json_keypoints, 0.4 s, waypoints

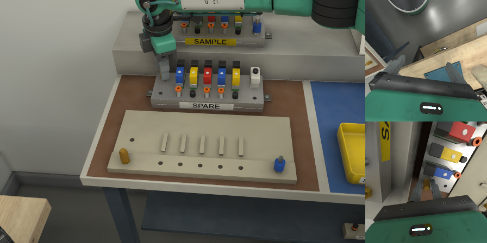R 789 -262 38, 0 0 -100, -88 48 0, 25. L 498 316 220, 0 0 -100, 0 100 0, 110. Base. Camera 226 255 636, 49 -50 -72, -75 -66 -5
{"right": {"points": [788.4, -262.1, 158.2, 808.7, -272.5, 38.2, 768.9, -250.6, 38.1]}, "left": {"points": [498.0, 315.8, 339.7, 497.7, 380.7, 219.6, 497.7, 250.7, 219.8]}, "base": [0.0, 0.0, 0.000]}

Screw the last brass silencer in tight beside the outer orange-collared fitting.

{"right": {"points": [788.2, -262.3, 166.4, 808.5, -272.7, 46.4, 768.8, -250.7, 46.4]}, "left": {"points": [497.4, 315.9, 339.8, 497.3, 380.8, 219.8, 497.3, 250.8, 219.9]}}
